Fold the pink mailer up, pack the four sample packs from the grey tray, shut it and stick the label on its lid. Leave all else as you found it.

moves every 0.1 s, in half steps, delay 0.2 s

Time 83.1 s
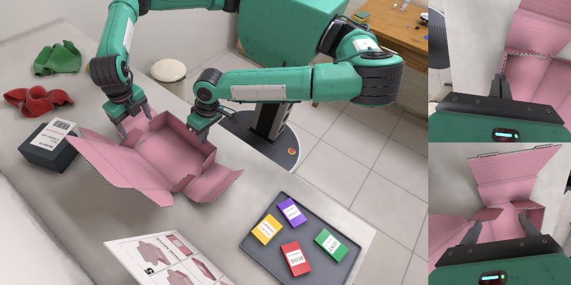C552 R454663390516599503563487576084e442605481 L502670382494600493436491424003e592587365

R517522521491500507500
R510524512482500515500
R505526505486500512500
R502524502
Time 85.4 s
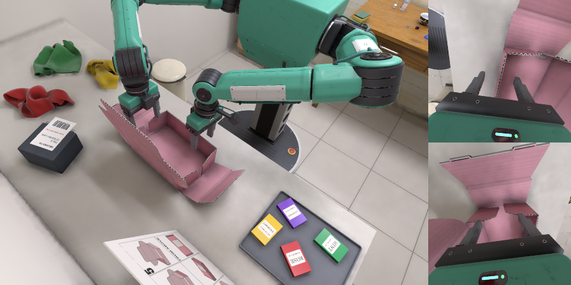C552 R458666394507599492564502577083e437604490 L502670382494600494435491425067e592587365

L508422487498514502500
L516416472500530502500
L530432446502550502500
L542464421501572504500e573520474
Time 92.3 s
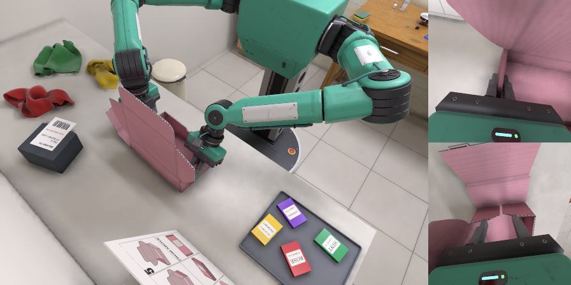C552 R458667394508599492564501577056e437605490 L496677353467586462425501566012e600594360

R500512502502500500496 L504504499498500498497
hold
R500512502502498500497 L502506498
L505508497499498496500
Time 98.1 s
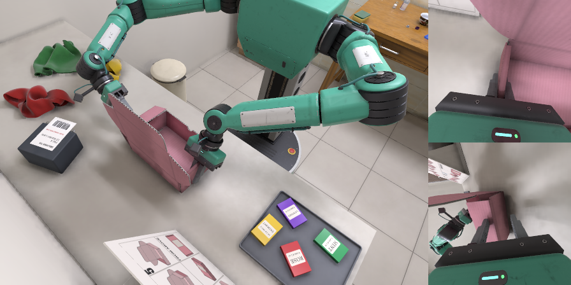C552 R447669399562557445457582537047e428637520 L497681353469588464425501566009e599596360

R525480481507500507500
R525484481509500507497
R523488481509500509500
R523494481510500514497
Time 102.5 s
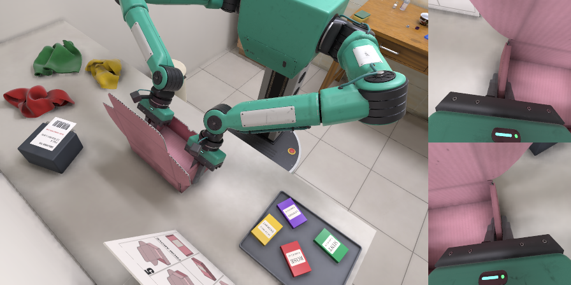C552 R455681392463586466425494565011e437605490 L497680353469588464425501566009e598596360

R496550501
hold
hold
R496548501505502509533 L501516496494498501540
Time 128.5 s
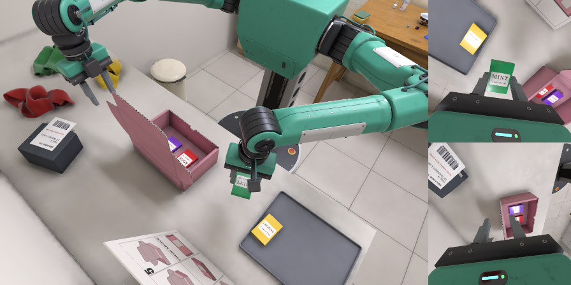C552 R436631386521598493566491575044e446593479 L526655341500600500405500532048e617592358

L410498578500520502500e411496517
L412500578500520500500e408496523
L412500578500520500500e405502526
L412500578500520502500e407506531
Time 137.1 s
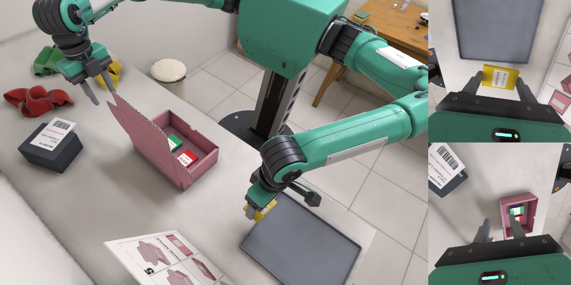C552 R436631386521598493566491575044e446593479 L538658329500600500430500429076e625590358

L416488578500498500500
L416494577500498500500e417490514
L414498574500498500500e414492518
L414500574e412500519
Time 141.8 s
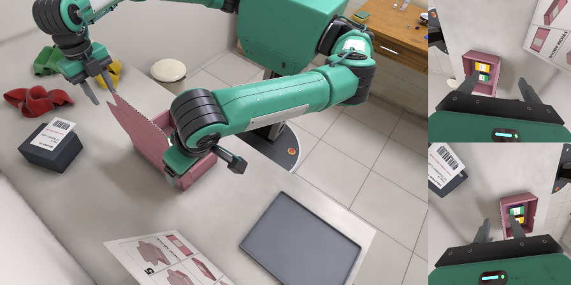C552 R436631386521598493566491575044e446593479 L495630333490597520434509425090e580590369

R510512503 L501512510500500500460
R518524503500502500500 L498526516500502500460
R518532501 L497534518500502500472
R516534500 L498534516
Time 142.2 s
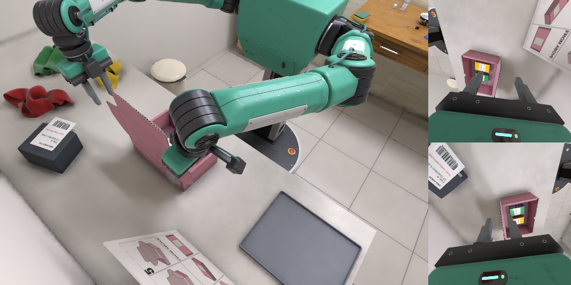C552 R437634386521597493566491575034e445594480 L495632334490597520434509425051e581591368

R512528502 L498528512
R508522501 L501522510
R506510501 L501510506
hold
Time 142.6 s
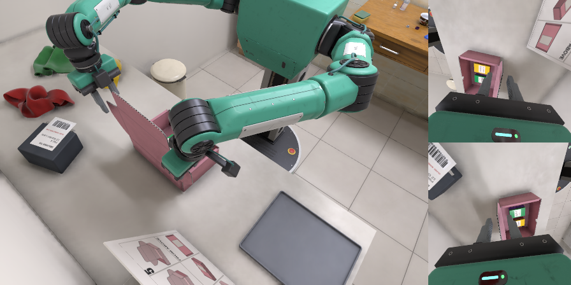C552 R440641385521598493566491574034e444597481 L493639336491597521434509426034e583593367

hold
R502498502
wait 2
R502498502500502500466 L504498503500500500466
hold
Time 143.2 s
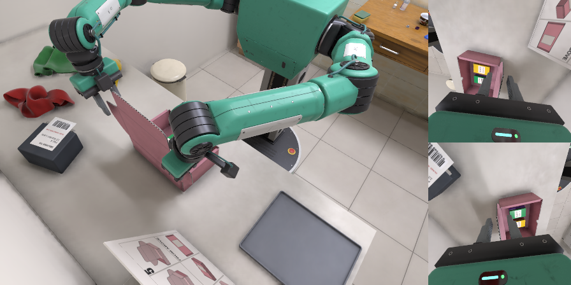C552 R440642385521597493566491574034e444597481 L493640337491597521434509426034e583593367

hold
L502498502
hold
L502498502
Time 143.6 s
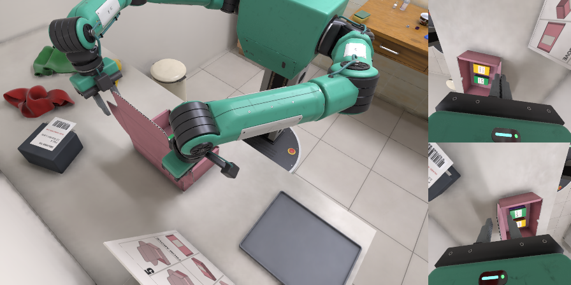C552 R440642385521597493567491574024e443597481 L494640337491597521434509426002e583593366

hold
hold
R505496505500512502500 L505498505500488500500
R511496510500534502500e493488517 L510498512498464498500e519484495
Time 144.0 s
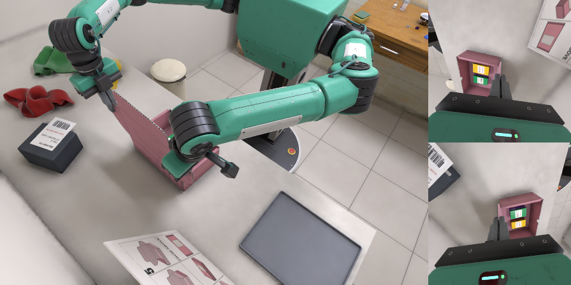C552 R440642385522597493567490574002e444597481 L493640336490597520433509426002e583593366

R518496515501556504500 L513498520496444497500
R526494516501570506500 L516498529494428497500
R534496517499580508500 L513498534492418499500
R540498516495588509500 L512500540492414503500
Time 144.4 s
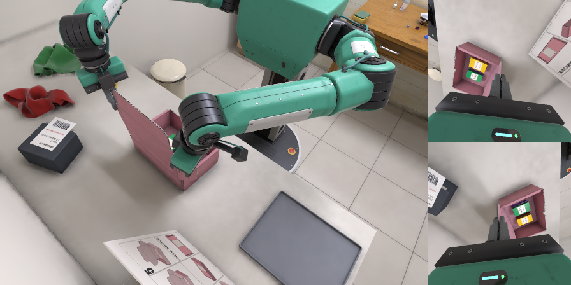C552 R443641388514598488590492543002e441593488 L496640340485598512467506406002e593587365

R543500512490588511500 L510502544489412506500e530448515
R543502508488586510500e514454512 L505504545488414510500e517442525
R544506506482580510500 L503508545488420514500e508444527
R544510506476574513500 L501512545487426520500e501444533
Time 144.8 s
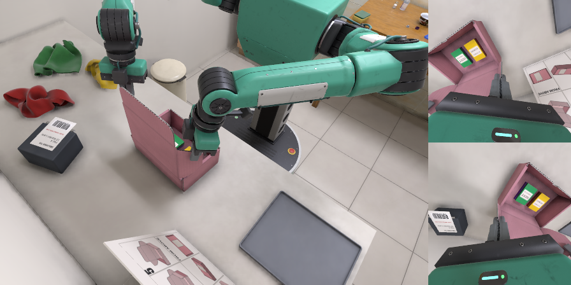C552 R451642391494597478598501478002e441584495 L498640349478597491533498405002e602575368

R544514506470568514500 L504518543484432528500e500456528
R542520506464558513500 L504522541483442532500e503488508
R535524507461544515500 L505524535481456534500e503504496
R529526510463528517500 L508528529477472533500e502516488
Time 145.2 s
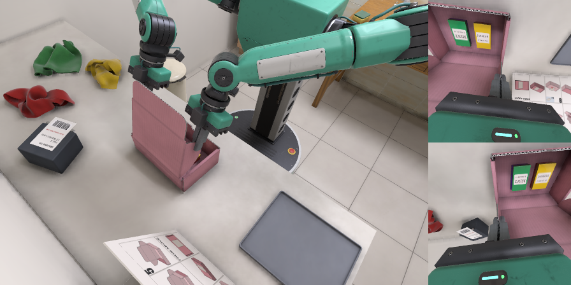C552 R460645392468588466573500431002e446574496 L498643357469588465576501435002e604565373

R524528514467514519500 L509528524476486529500e501526482
R520530515470504522500 L509530520476496525500e499534478
R516526513477500519500 L508526517477500519500e498544473
R513524508482498515500 L506522513482502515500e496546475
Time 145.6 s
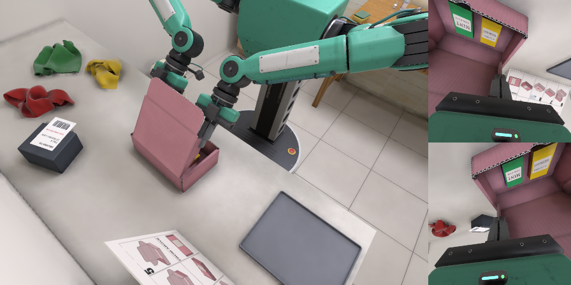C552 R464651395449570450563491423002e449571494 L501649362456570444583510446002e606569370

R509518505488498510500 L503516508487502508500
R508508503495498503500 L499508506494502501500
R506504501
hold
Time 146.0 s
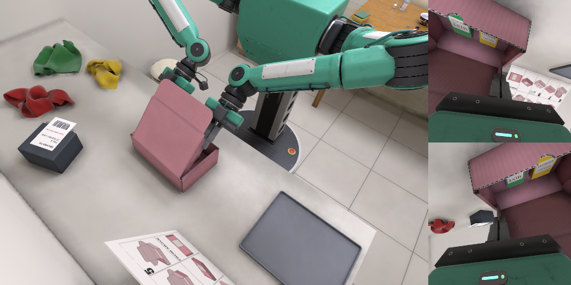C552 R466654396443559444563488424002e449573491 L502652364449559438582513445002e606575367

hold
R504502499502496498532
hold
hold
hold
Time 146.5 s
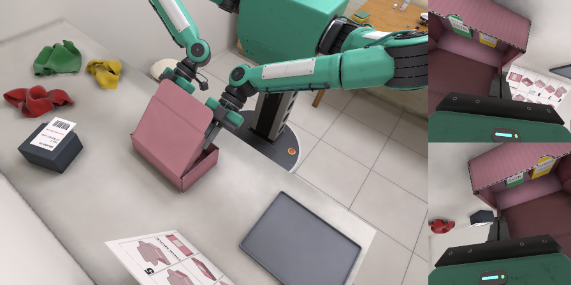C552 R466654396443560443564488424021e448574491 L502652364449559438582512444002e605575367

R510486516502496498500
R522464540505490497500
R521460548502486474500
R505476537497486435500
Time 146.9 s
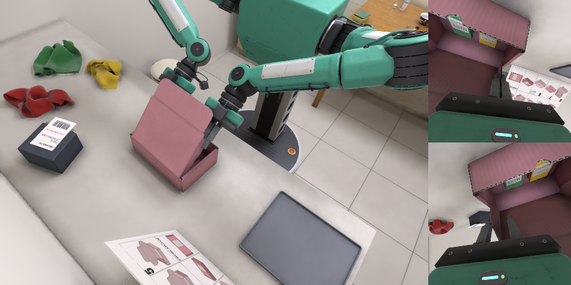C552 R468652399446562443566489426034e447571496 L502652364449559438582512444002e605575367

R490486525495488410500e431562639
R485484516494488404500e439584626
R488478510492488406500e447614597
R491476507491488410500e457622571
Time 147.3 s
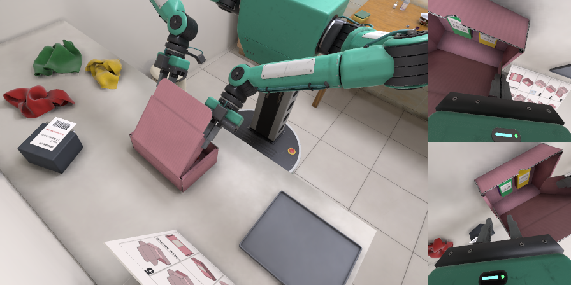C552 R469647406487577438559455432034e434583523 L502652364449560438582512444002e605575367

R491476505493488412500
R494474501493488410500
R494470497492488406500
R495468495492488402500
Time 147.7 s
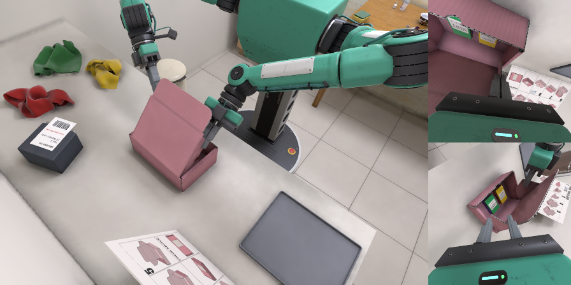C552 R467642407543563435521423439034e427608535 L502652364449560438582511444002e605575367

R495466493492488402500
R502464486493488408500
R511466479493490422500
R526478472495494453500
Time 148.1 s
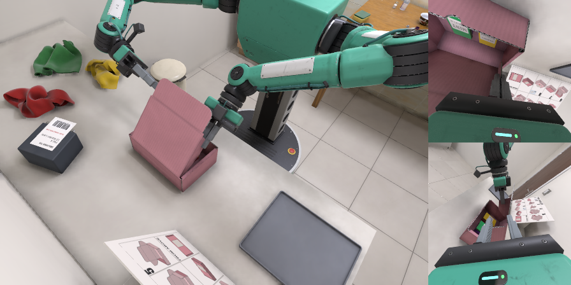C552 R466635406577514438468424443034e427631532 L502652364449560438582511444002e605575367

R539488467
R530494478
hold
hold
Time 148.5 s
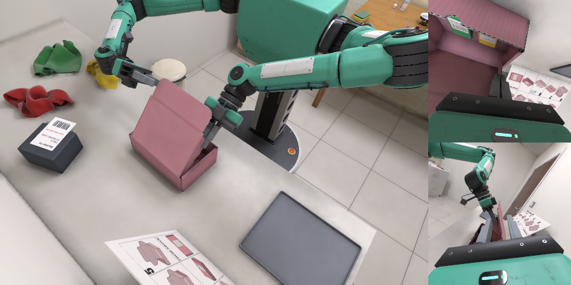C552 R472631400580490441450434444034e428638525 L502652364449560438582511444002e605575367

R502500502
L502498500500500500500
hold
hold
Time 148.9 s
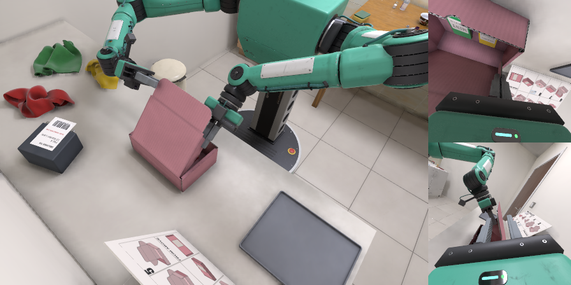C552 R472631400580490441450434444034e428638525 L502652364449560438582511444002e605575367

hold
R502498500500500500466 L502498500500500500540
L502498500500500500540
L502498500500500500540
L500498500500500502527
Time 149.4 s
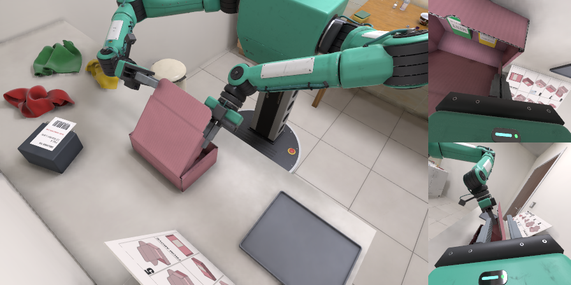C552 R472631400580490441450434444015e428638525 L502652364449560438582511444019e605575367

hold
hold
L504498501500502498500
L509490507501526490500
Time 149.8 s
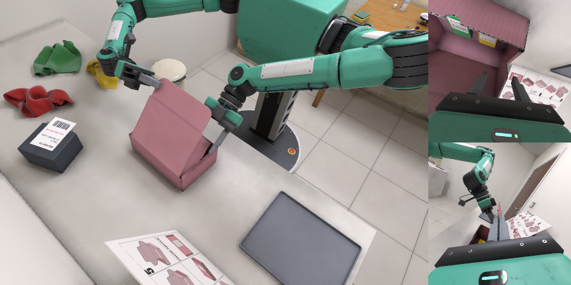C552 R472631400580489441450434444002e428638525 L502652364449559438582512444057e605575367

L518480515501558480500e585504486
L525478512499574478500
L524486504499576482500
L518492499500566488500e561484509
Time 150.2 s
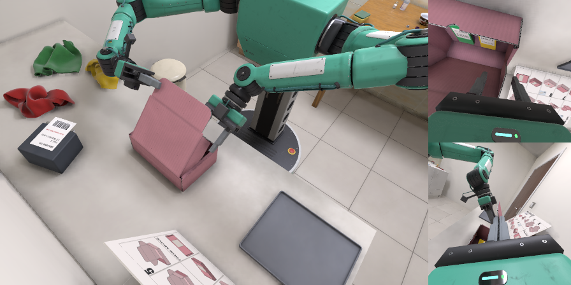C552 R472631400580490441450434444002e428638525 L504650366440566454564504423057e620574365

L513498492501550496500e537484510
L510502487502540500500e521492505
L508504485500538500500e524520491
L508506487500538500500e533566470
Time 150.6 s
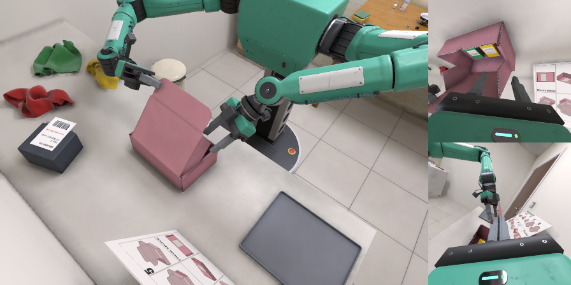C552 R472631400580490441450434444002e428638525 L507649365431570483524500403057e631571367

L508508489500542500500e541608456
L508508487500546502500e537630455
L508510487502546502500e521622465
L503510490504550511500e506612475
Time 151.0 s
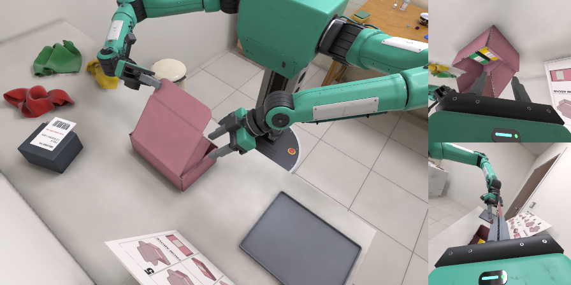C552 R472631400580490441450434444002e428638525 L509651361429570504494500400057e639591359

L495508495511556524500e495620479
L488512496519558537500e478632483
L482518501524554546500e459628490
L478524509527544549500
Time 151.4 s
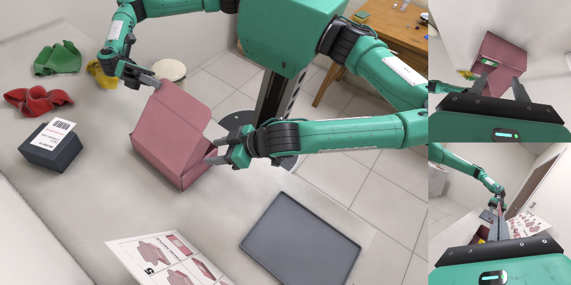C552 R472631400580490441450434444002e428638525 L508653359429560537456502410057e639617354

L478528515531524547500
L481530517529508537500
L490530513515502520500
R504502503493500505500 L497522508
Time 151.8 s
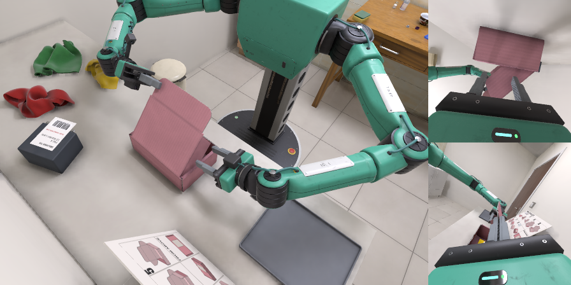C552 R472631399580490441450434444002e428638525 L504659360427524565434500425057e632641356

R507508507472500524500 L499510504
R512518512451500545500
R514530516433502559500
R516540516421502569500
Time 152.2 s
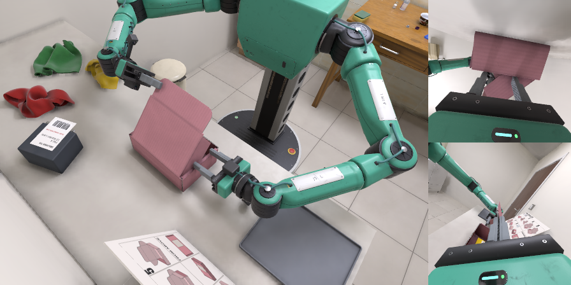C552 R473633401581491442459421454002e429640525 L504662361426516566433499426057e632644356

R514548514418502575500e507532505
R509550509418502573500e509534507
R505548505421502569500e509534505
R502546500425502568500
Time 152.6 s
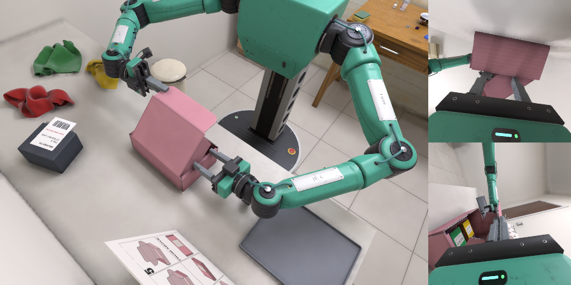C552 R476642404583502444508401509002e430648527 L503662361426516566433499426057e632644356

R499540496432502561500
R497536495439502554500
R498532498451502543500
R500526500463502533500
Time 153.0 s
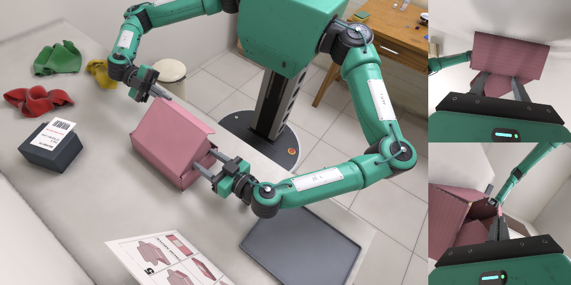C552 R476652404580511441550434556002e432655529 L503662361426516566433499426057e632644356

R502526502472502522500
R503524505482502515500
R503522505486502510500
R504520503491500507500
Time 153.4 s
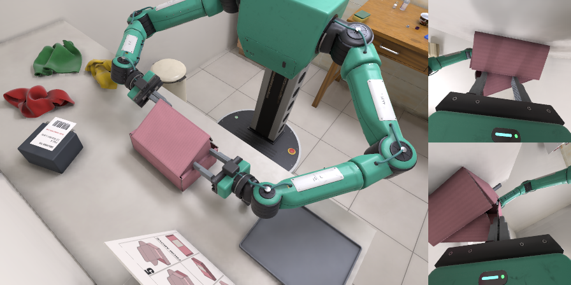C552 R476658404577513438562463569002e434660531 L503662361426516566433499426057e632644356

R504516503
R503514505
L499508504
hold
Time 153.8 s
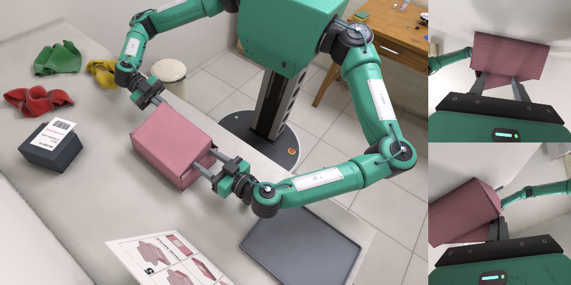C552 R477662405577513437563470571002e435662532 L503662361426516566433499426057e632644356

hold
R500498502500500500500
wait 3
R500498502500500500514 L499510504
R500500502500500500507
R497500510502500498500
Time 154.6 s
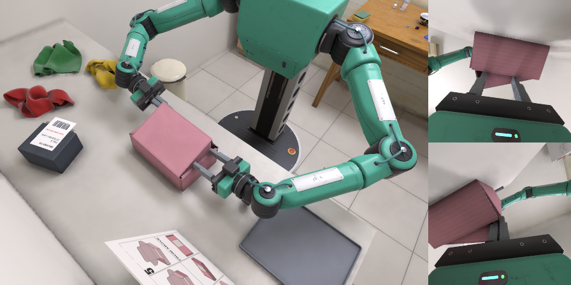C552 R477662405577513437564471571002e435662532 L503662361426516566433499426057e632644356

R492502515
R483500522502502498500 L499512506
R474496528
R462490537500500500500 L499512504499500496500
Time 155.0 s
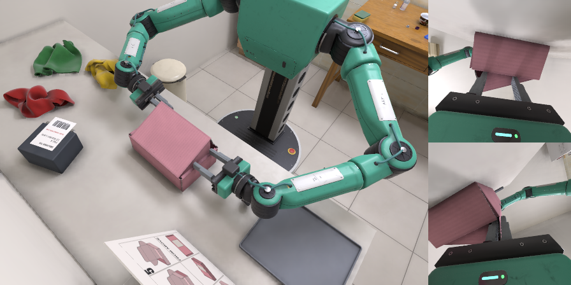C552 R475663407577513437564470571008e435662535 L503662361426516566433499426057e632645356

R458490538
R472494526
hold
L499510504
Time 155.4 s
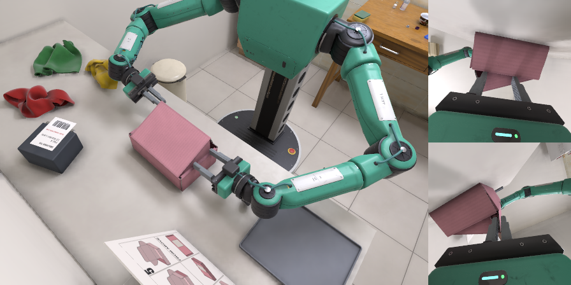C552 R467661414576513437564469570007e435660542 L503662361426516566433500425057e632645356

R502498498
hold
hold
hold
